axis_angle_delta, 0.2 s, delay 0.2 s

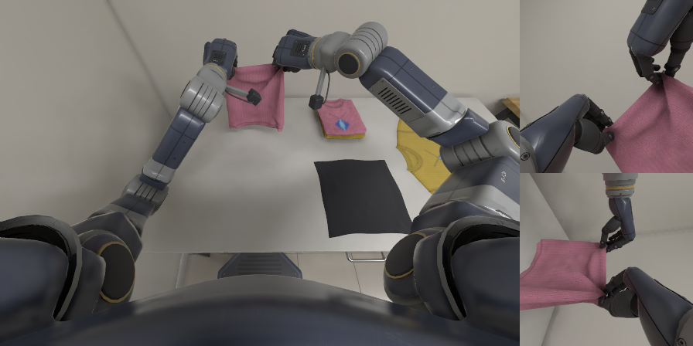R 627 -72 1121, 74 -1 -67, 24 94 25, 0, tips 19 45 124, 20 62 126, 5 56 127, -12 50 122, -28 52 109. L 628 85 1121, 74 0 -67, -66 17 -73, 0, tips 14 -35 124, 22 -50 126, 2 -50 126, -13 -47 122, -28 -49 109. Base. Head 0 60. Camera 101 4 1409, 50 0 -87, 0 -100 0

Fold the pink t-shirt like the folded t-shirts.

right position: 0.0 -0.4 0.0; rotation: 0.86 -0.31 -0.41 0.1; thumb: 0.1 3.4 -1.9; index: 0.0 -2.1 -0.8; middle: 0.0 -1.6 -0.8; ring: 0.0 0.0 0.0; little: 0.0 0.0 0.0
left position: 0.0 -0.3 0.0; rotation: 0.99 -0.12 0.06 0.2; gripper: 0.0; thumb: 0.6 -3.5 -1.7; index: -0.4 2.1 -1.1; middle: 0.4 1.2 -0.7; little: 0.0 0.0 0.0
base: 0.1 -6.3 -0.1
head: 0.1 -0.1
